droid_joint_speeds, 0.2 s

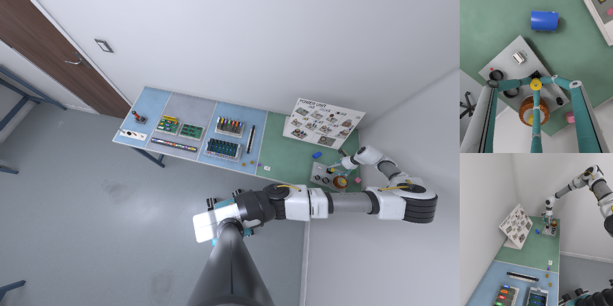R joints 43 120 -98 82 -52 48 -130, 101 -765 915, -1 -1 -100, -25 -97 1, 20, tips 0 -18 199, 15 7 199, -13 9 199. Torso joints 428. Base. Camera 31 -29 1927, 35 -9 -93, -27 -96 -1

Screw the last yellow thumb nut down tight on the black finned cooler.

[-0.41, 0.01, 0.09, 0.06, 0.37, -0.17, 1.76, 0.97, 0.000, 0.000, 0.000, 0.000, 0.000, 0.000, 0.000, 0.000, 0.000, 0.000, 0.000, 0.000, 0.00]
